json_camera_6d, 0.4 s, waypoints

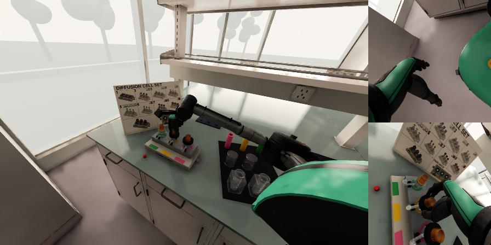R -50 52 619, -5 84 54, -36 -52 77, 44, tips 15 17 124, 24 76 125, 6 76 125, -10 41 58, -21 40 53. L -359 862 339, -12 92 36, 47 37 -80, 96, tips 15 12 123, 21 -106 124, 4 -106 125, -13 -107 122, -28 -104 102. Base. Head -32 28. Camera 1344, 5 -84 -54
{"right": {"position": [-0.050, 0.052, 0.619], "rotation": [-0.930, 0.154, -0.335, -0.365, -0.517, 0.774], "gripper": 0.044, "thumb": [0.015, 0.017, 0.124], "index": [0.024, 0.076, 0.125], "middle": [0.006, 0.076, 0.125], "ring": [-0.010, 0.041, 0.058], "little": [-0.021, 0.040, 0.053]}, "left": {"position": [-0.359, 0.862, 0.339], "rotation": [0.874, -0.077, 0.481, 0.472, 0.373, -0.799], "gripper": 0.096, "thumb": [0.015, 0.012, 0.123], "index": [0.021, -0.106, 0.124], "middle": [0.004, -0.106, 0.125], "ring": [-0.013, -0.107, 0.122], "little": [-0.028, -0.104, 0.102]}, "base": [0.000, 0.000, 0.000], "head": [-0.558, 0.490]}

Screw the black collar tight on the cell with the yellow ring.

{"right": {"position": [-0.050, 0.051, 0.621], "rotation": [-0.930, -0.235, 0.281, 0.363, -0.487, 0.794], "gripper": 0.029, "thumb": [0.017, 0.036, 0.120], "index": [0.023, 0.067, 0.123], "middle": [0.006, 0.066, 0.123], "ring": [-0.010, 0.042, 0.056], "little": [-0.021, 0.042, 0.051]}, "left": {"position": [-0.359, 0.862, 0.340], "rotation": [0.874, -0.077, 0.480, 0.472, 0.373, -0.799], "gripper": 0.096, "thumb": [0.015, 0.012, 0.123], "index": [0.021, -0.106, 0.124], "middle": [0.004, -0.106, 0.125], "ring": [-0.013, -0.107, 0.122], "little": [-0.028, -0.104, 0.102]}, "base": [0.000, 0.000, 0.000], "head": [-0.558, 0.490]}
